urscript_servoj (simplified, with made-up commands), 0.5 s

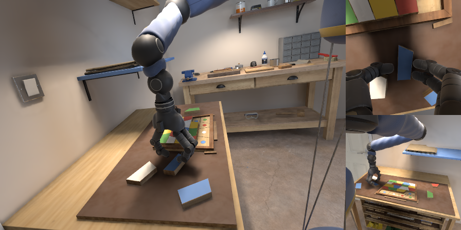R joints 79 31 -107 99 -70 -13 15, 705 -127 47, 0 -1 -100, -79 61 0, 41, tips 0 -33 159, 15 31 160, -15 31 160. Torso joints 904. Base. Camera 718 420 388, -6 -94 -32, -98 11 -16
servoj([1.3779, 0.5424, -1.8631, 1.7213, -1.2133, -0.2266, 0.2537])
rq_move(186)
set_thumb([0.000, -0.033, 0.159])
set_index([0.015, 0.031, 0.160])
set_middle([-0.015, 0.031, 0.160])
set_torso([0.904])
set_base([0.000, 0.000, 0.0000])

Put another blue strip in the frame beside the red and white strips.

servoj([1.3723, 0.5395, -1.8639, 1.7175, -1.2056, -0.2341, 0.2499])
rq_move(185)
set_thumb([0.000, -0.034, 0.159])
set_base([0.000, 0.000, 0.0002])
